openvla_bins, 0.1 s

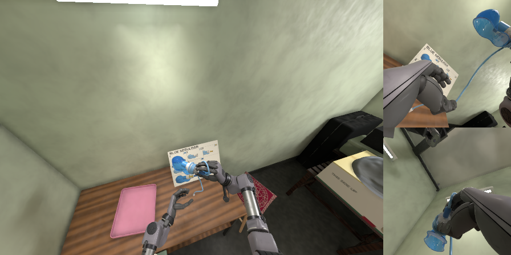R 32 201 598, -98 -15 9, 5 -75 -66, 26, tips 20 27 125, 22 69 125, 5 67 126, -12 43 56, -28 40 51. L -15 382 715, 92 -22 33, 39 61 -69, 40, tips 15 -19 125, 23 -74 126, 5 -74 125, -13 -75 121, -34 -75 109. Base. Head 6 40. Camera 1028, 0 -77 -64

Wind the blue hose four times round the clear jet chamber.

128 128 128 128 128 128 29 128 128 128 128 128 128 128 128 128 128 128 128 128 128 128 128 128 128 128 128 128 106 128 128 128 128 128 128 128 128 128 128 128 128 128 128 128 128 128 128 128 128
